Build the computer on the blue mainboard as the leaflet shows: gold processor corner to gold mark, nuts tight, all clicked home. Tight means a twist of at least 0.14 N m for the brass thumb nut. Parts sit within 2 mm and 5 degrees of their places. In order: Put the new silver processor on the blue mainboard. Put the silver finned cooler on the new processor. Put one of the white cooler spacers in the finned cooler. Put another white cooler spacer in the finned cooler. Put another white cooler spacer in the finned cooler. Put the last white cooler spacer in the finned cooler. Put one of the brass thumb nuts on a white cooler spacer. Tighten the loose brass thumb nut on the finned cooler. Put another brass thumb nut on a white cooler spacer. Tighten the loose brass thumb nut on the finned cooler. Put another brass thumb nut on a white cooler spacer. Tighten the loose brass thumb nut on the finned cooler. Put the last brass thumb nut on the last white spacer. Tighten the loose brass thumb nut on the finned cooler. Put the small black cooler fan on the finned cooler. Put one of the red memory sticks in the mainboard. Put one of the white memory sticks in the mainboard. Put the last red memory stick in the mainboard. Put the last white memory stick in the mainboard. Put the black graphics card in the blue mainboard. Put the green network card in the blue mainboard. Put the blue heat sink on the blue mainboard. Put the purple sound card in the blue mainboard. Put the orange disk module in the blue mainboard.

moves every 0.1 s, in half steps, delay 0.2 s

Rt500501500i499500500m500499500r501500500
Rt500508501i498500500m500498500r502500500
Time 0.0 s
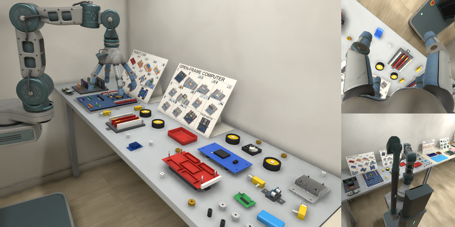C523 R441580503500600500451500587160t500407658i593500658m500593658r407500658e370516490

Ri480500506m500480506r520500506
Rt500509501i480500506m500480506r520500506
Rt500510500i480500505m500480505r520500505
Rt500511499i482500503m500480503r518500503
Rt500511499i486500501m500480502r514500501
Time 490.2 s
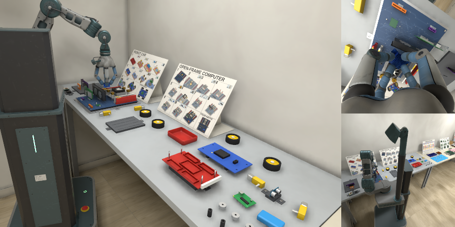C523 R406609613499600500470500595029t500476657i524500657m500524657r476500657e345509598

Rm498470483 B499500501
Rm498470483 B492500509
Rm498470483 B479500523
Rm498470483 B465499540
Rm498470483 B454498553
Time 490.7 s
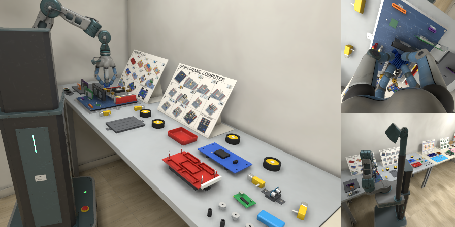C523 R405609612499600500468500595029t500476657i524500657m500524657r476500657e345509594

R498500500502498500500m498470483 B447497560
Rm498470483 B443496563
Rm498470483 B444496561
Rm498470483 B449497554
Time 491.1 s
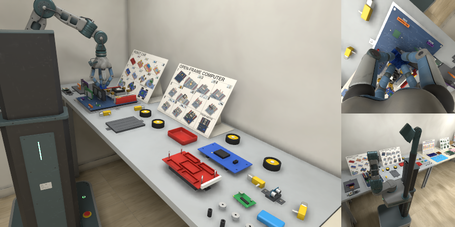C523 R401609603499600500456500590029t500476657i524500657m500524657r476500657e344509578

Rm498470483 B459498543
R500500502m498470483 B471498530
R500500502m498470482 B485499514
Rm498470482
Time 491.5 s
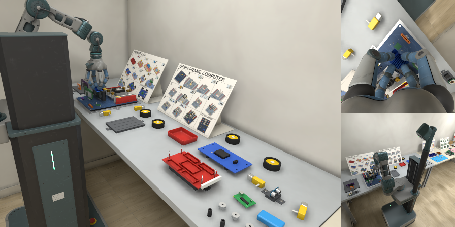C523 R398609591499600501440499580029t500476657i524500657m500524657r476500657e346509555

Rm498470482
R500500500m498470482
R502500498500502498500m498470482
Rm498470482
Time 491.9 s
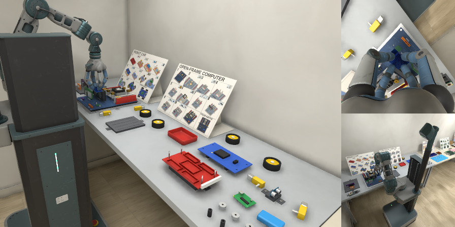C523 R398609590499600500439499579029t500476657i524500657m500524657r476500657e346509554

R498500500500500500500m498470482
Rm498470482
Rm497470482
Rm497470482
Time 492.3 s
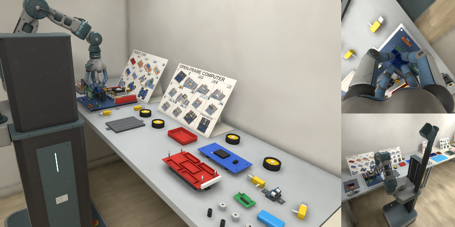C523 R398609590500600500439500580029t500476657i524500657m500524657r476500657e346509554

Rm497470482
R500502500m497470482 B500500500
R500512500m497470482
R500526500m497470482
R500544500500500502500m497470482
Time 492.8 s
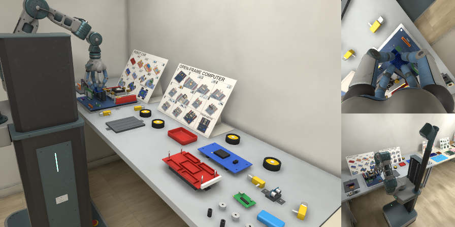C523 R398610590500600500439500580029t500476657i524500657m500524657r476500657e346509555

R500556500501502504500m497470482
R500558500m497470482
R498548500m497470482
R498530500m497470482
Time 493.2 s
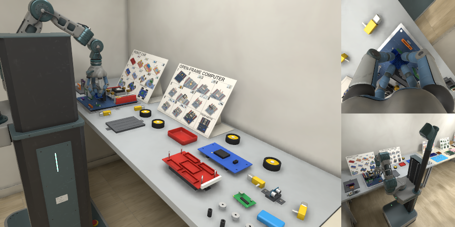C523 R398621590498600500440498580029t500476657i524500657m500524657r476500657e351513558

R500516500m497470482
Rm497470482
Rm497470482
R500500500m497470482
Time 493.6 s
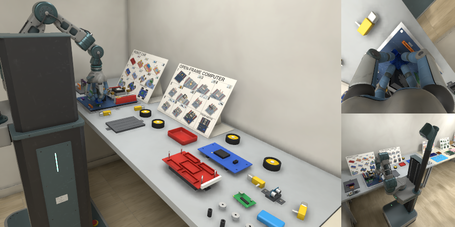C523 R398626590498600500440498580029t500476657i524500657m500524657r476500657e353514559

Rm497470482
Rm497470482
Rm497470482
Rm497470482
Rm497470482r529500483
R500500500t499518491m497470482
R500506500t499518491m497470482
R500512500500500498500t499518491m497470482
R500512500m497470482
R500510500m497470482
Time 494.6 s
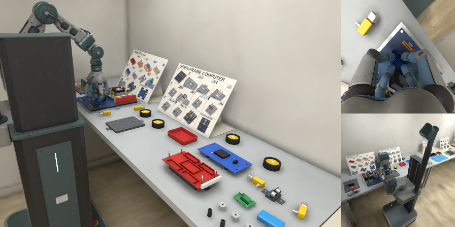C523 R398626590498600501440498580029t500476657i524500657m500524657r476500657e353515559

R500508500m497469482
R500506500m497469482
R500506500m497469482
R500506500t499518492m497469482
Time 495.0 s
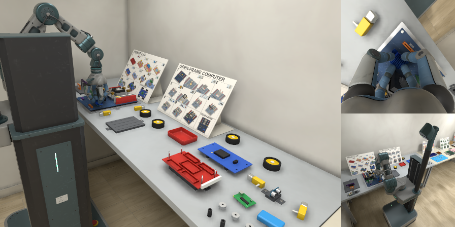C523 R398629590499600500440499580029t500476657i524500657m500524657r476500657e354515560

R500506500t499518492m497469482
R500508500t499518492m497470482
Rm497469482
Rm496469482
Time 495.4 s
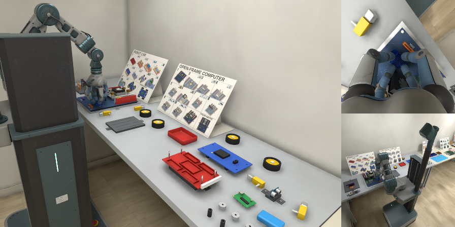C523 R398630590499600500440499580029t500475657i524500657m500524657r476500657e355516560

Rm496469482
Rm496469482
Rm496469482
Rm496469482
Rm496469482
Rt499518491m496469482
Rt500512495i482500491m497479489r520500490
Rt500503499i496500498m499495498r505500498
Rt500498500i502500500m500502500r498500500
Rt500496500i503500500m500503500r496500500
R500496500t500496500i504500500m500504500r496500500
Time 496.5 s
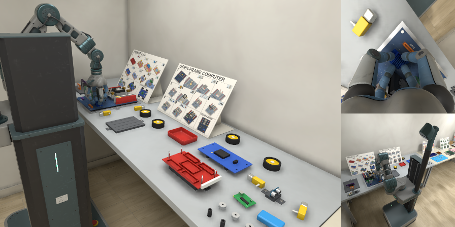C523 R398630590499600500440499580032t500474657i526500657m500525658r475500657e355516560

R500490500
R500484500500500498500i501500500m500503500
R500484500i501500500r499500500
R500488500t500499500r499500500
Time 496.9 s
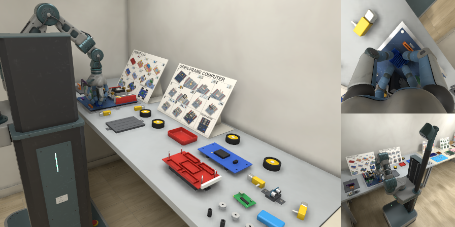C523 R398629590500600500440499580040t500470657i529500657m500529658r471500657e354515560

R500494500r499500500
R500498500500500498500
Ri501500500
hold
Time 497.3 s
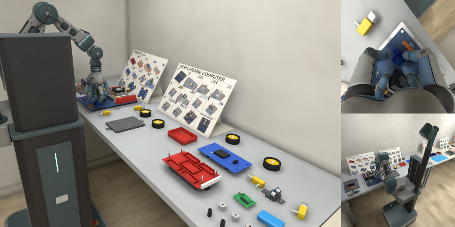C523 R398627590500600500440500580042t500470657i530500657m500530658r470500657e353515559

Rt500508500i493500501m500491500r508500500
Rt500512500i489500500m500487500r512500500
Rt500512500i489500500m500487500r512500500
Rt500506499m500497499r506500499
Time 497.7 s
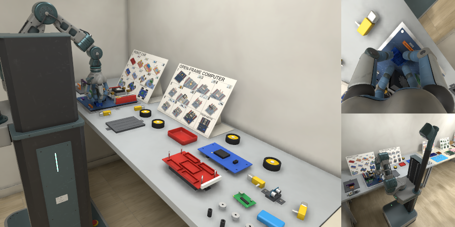C523 R398627590501600500440500580035t500473658i528500658m500527658r473500657e353515559

Rt500510495i485500493m500485492r515500493
Rt500504500i495500500m500496500r504500500
Rt500501500i499500500m500498500r501500500
Rt500508495i486500492m500486492r514500492
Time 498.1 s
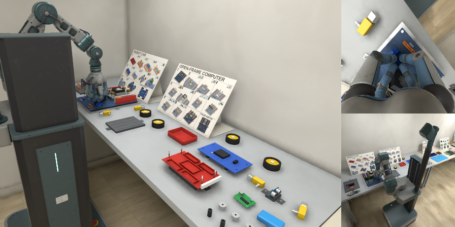C523 R398627590501600500440500580007t500487655i513500654m500512654r488500654e353515559

Rt500500501i500500501m500499500r500500501
Rt500510495i485500491m500484491r515500491
Ri486500492r514500492
Rt500497502i504500503m500504503r496500503
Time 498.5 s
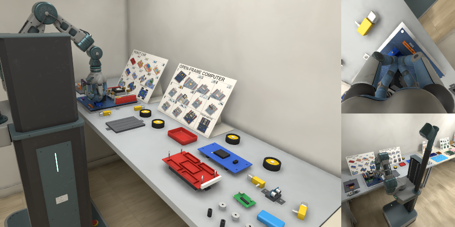C523 R398627590501600500440500580005t500487655i512500655m500511655r488500655e353515559

Rt500497502i503500502m500502501r497500502
R500502500t500498501i502500501r498500501
R500506500t500499500i501500500m500500501r499500500
R500508500t500507497i489500495m500489495r511500495
R500508500t500513493i480500489m500480488r520500489
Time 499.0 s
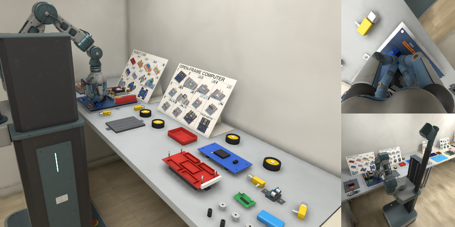C523 R398627590501600500440500580007t500486656i513500656m500513656r487500656e353515559

R500508500t500514492i479500487m500479486r521500487
R500510500t500496502i504500502m500504501r496500502
R500512498i505500503m500505503r495500503
R500516498i506500503m500506503r495500503
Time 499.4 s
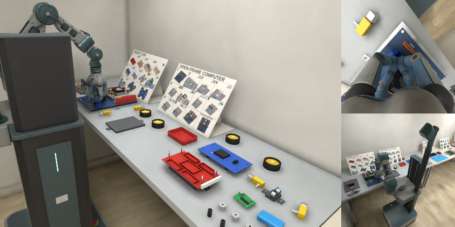C523 R398629590501600500440500580001t500490655i510500655m500510655r490500655e353515560

R500522500t500497501i502500501m500502501r498500501
R500524500t500501499i496500498m500496498r504500498
R500524498t500505498i490500495m500490495r510500495
R500520498t500509496i486500492m500486492r515500492
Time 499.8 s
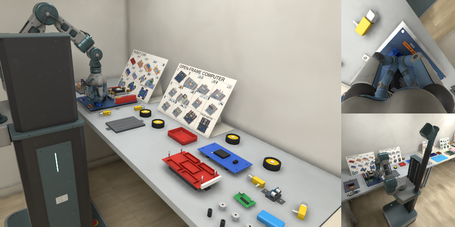C523 R398629590501600501440500580004t500488655i511500655m500511655r489500655e354515560

R500512498t500513493i480500487m500480487r521500487
R498504498t500512493i481500488m500480488r519500488
R498502500t500510494i483500489m500482489r517500489
Rt500509495i484500491m500483490r516500490
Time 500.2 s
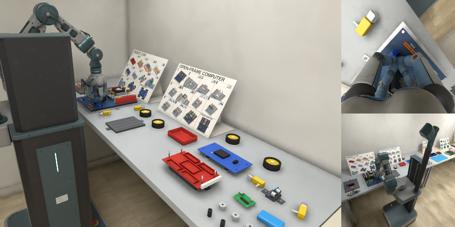C523 R398629590501600500440500580002t500490655i509500654m500510655r491500655e354515560

Ri485500491m500484491r515500491
hold
Ri486500491m500485491
Rt500508496i486500492m500486492r514500492
R500498500t500507496i487500492r513500492
R498488500i487500493m500487493
R497474505500498500500t500507497i488500494r512500493
R486456514500494500500m500487493
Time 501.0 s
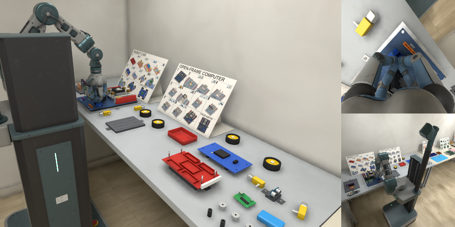C523 R398628590501600500440500580002t500489655i510500655m500510655r490500655e353515559

R474448530500490500500t500496503i505500503m500504503r495500503
R456450553500484500500m500504502
R442456572500478500500r496500502
R438468584500476500500
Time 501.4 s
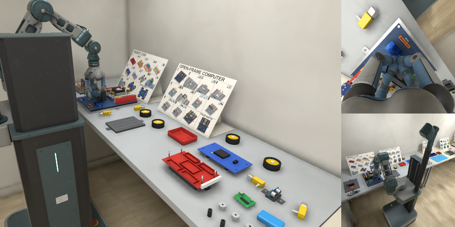C523 R393618597501600501434500575008t500486657i513500657m500513657r487500657e346511559

R440480594500474500500i501500500
R450490583498476502500
R474498544
hold
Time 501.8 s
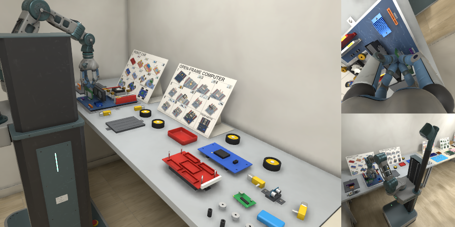C523 R380613615501600500422501562010t500485658i514500657m500514657r486500657e341512565

R502500498502500500500
hold
hold
R500500500
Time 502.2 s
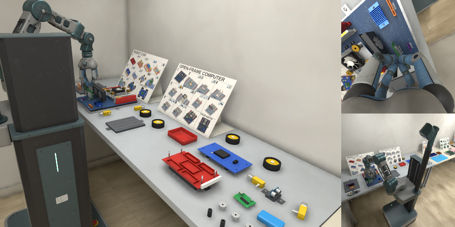C523 R379613616501600500421501561010t500485658i515500657m500514657r486500657e341513566

hold
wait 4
R493500507500498500500
R484500517500494500500
R470500531500490500500
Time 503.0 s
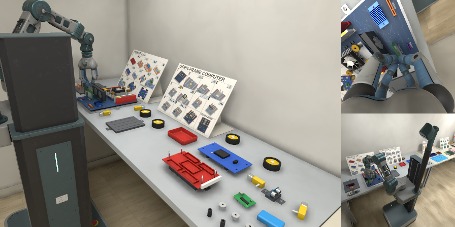C523 R379613617501600500420501561010t500485658i515500657m500514657r486500657e341513566

R461500546500486500500
R452502568500480500500
R449504587500476500500
R452508598500474500500
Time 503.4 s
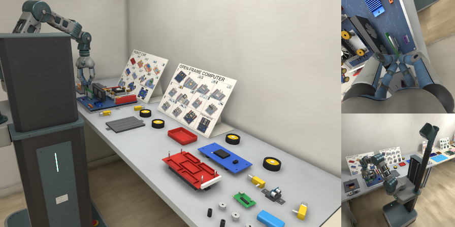C523 R373613625501600500416501554010t500485658i515500657m500514657r486500657e339514569

R459512603500474502500
R466512606500474502500
R470512608502474500500
R471512602502474500500
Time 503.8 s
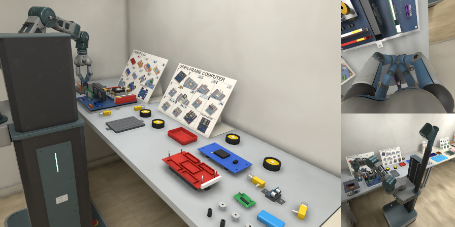C523 R363615646500600499407501537010t500485658i515500657m500514657r486500657e338520582

R473510589502476502500
R479508572502482502500e505548548
R484506553502488502500
R489504532502492500500
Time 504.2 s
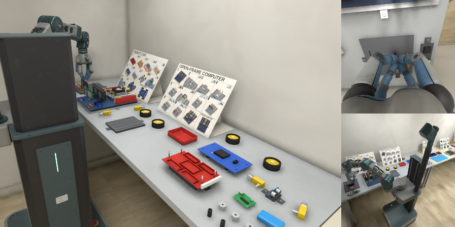C523 R356617668500600499402501518010t500485658i515500657m500514657r486500657e340534601

R496502517502496500500
R499500508
hold
hold
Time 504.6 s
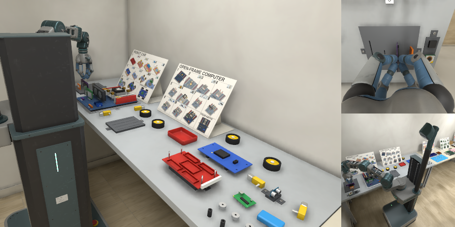C523 R355618673500600499401500514010t500485658i515500657m500514657r486500657e341537604

hold
R498512500t500494500i506500500m500506500r494500500
R498528500500498500500t500489500i511500500m500511500r489500500
R498546500
R498554500
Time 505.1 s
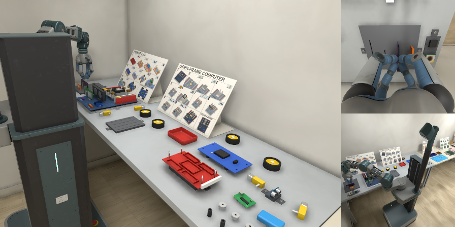C523 R355619673500600500401500514015t500483658i517500657m500517657r484500657e341538605

R500544500
R500526500502500502500
R500510500
R500502500
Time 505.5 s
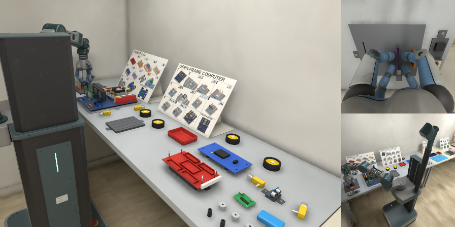C523 R354629673500600500401500513032t500475658i525500657m500525657r475500657e341542606

hold
R500500500
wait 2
Rt500506500i495500500m500495500r505500500
hold
Rt500506500i495500500r505500500
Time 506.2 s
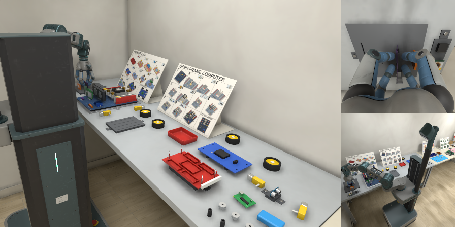C523 R354630673500600500401499513032t500475658i525500657m500525657r475500657e341542606

Rt500506500i495500500m500495500r505500500
Rt500506500i495500500m500495500r505500500
Rt500506500i495500500m500495500r505500500
Rt500506499i495500500m500495500r505500500
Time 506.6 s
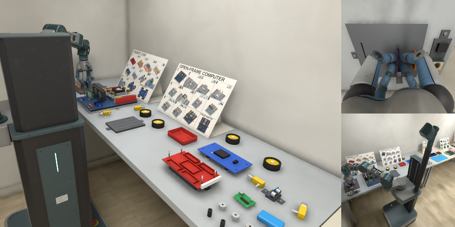C523 R354630673500600500401499513018t500482658i519500657m500520657r481500658e341542606

Rt500501499i500500499m500499500r505500500
Rt500508496i490500495m500490495r510500495
Rt500519488i472500482m500473482r526500482
Rt500529480i459500468m500460468r539500468
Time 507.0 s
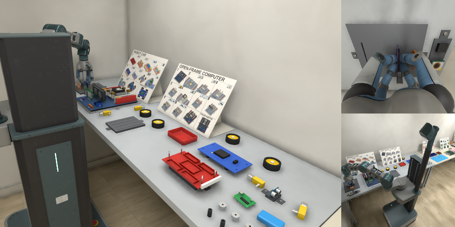C523 R354630673500600501401499513012t500485658i517500658m500517658r485500658e341542606

Rt500530478i457500464m500458464r540500465
R500494500i458500466m500459466r539500467
R500482500t500528480i459500466
R500464498
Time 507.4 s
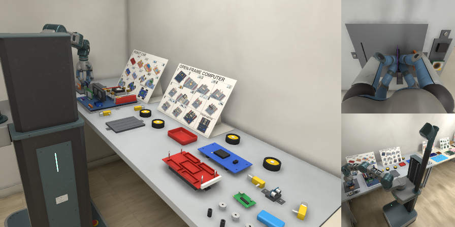C523 R354630673500600500401500513007t500488656i515500656m500514656r488500656e341542606

R500442498
R499432492
R496438476
R494456450
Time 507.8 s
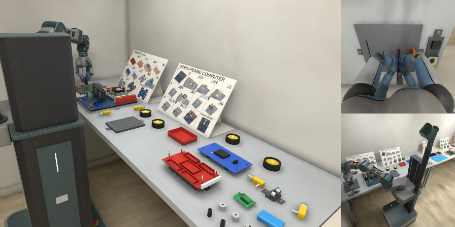C523 R354619673500600501401500513007t500488656i514500656m500514656r488500656e341536603

R492472424e474452437
R497484399
R503488384
R514488379
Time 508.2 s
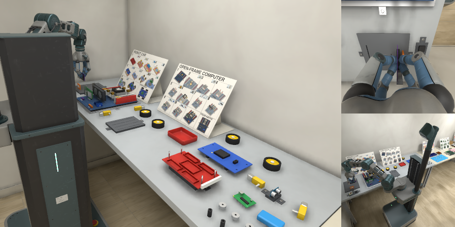C523 R353612661499600501401499513007t500488656i514500656m500514656r488500656e338528595

R524488379
R534488381496500499500
R545488384
R551490395
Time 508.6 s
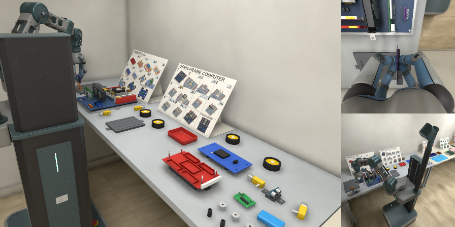C523 R356610635499600501401499513007t500488656i514500656m500514656r488500656e333516575

R551494413
R543508437
R530530459
R517546477
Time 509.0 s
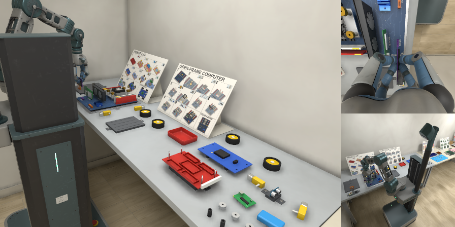C523 R367609613500600501401500513007t500488656i514500656m500514656r488500656e334508559

R507554491
R502548498
R500530500
R500514500
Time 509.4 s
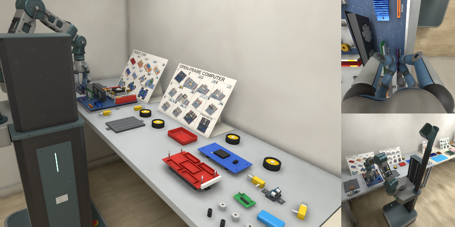C523 R369619610500600500401500513007t500488656i514500656m500514656r488500656e337510563

hold
hold
hold
hold
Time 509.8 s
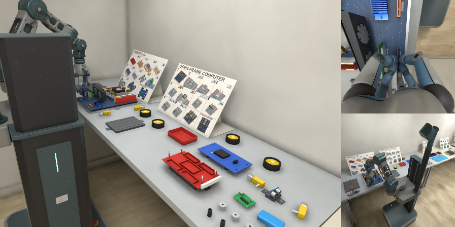C523 R369621610500600500401500513007t500488656i514500656m500514656r488500656e338511563

Rm501459467
Rm501459466
Rm501459466
Rm501460466
R502502500t501528481m502460467
R502506500m502460467
R502508500498500498500t501528481m502459467e500512500
R502508500t501528481m502459466e498508502
R500506500t501528481m502459466e500504502
R500506502t501528481m502459466
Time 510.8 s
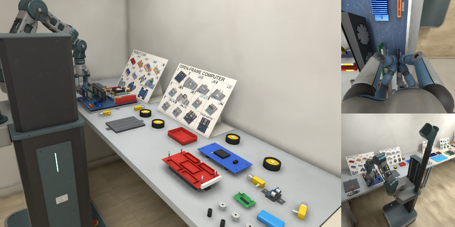C523 R370622610500600499401500513007t500488656i514500656m500514656r488500656e338512564

Rt501528481m502460466
Rt501528481m502459466
R500500500t501528481m502459466
Rt501527481m502459466
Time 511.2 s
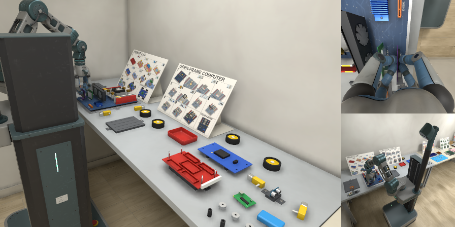C523 R370623610501600499401501513007t500488656i514500656m500514656r488500656e338513564

Rt501527481m502459466
Rt501527481m502459466
Rt501527481m502459466
Rt501527481m502459466r539500466
Rt501527481m502459466
R500502500t501527481m502459466
Rt501527481m502459466
R500504500t501527481m502459466
R500504500t501527481m502459466
R500504500t501527481m502459466
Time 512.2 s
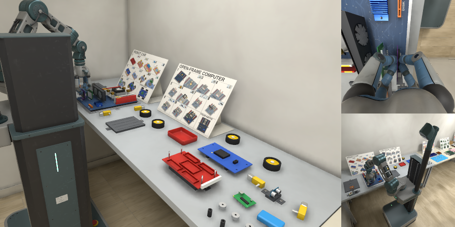C523 R370624610501600499401501513007t500488656i514500656m500514656r488500656e338513564

Rt501527481i459500465m502459466
R500502500t501527481m502459466
R500504500t501527481m502459466
R500508500t501527482m502459466
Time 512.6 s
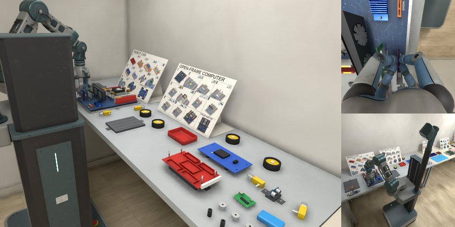C523 R370625610501600499401501513007t500488656i514500656m500514656r488500656e338513565

R500510500t501527482m502459466
R500510500t501527482m502459466r539500467
R500514500t501527481m502459466
R500516500500500500500t501527481m502459466
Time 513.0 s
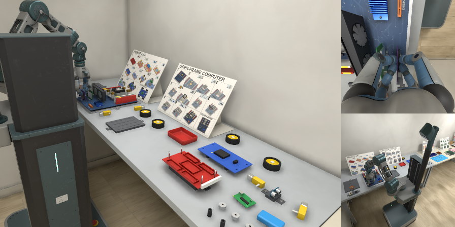C523 R370625610501600499401501513007t500488656i514500656m500514656r488500656e338514565

R500516500t501527481m502459466
R500514500t501527481m503459466
Rt501527482m503459466
R500512500t500529479i459500466m500460466r539500466
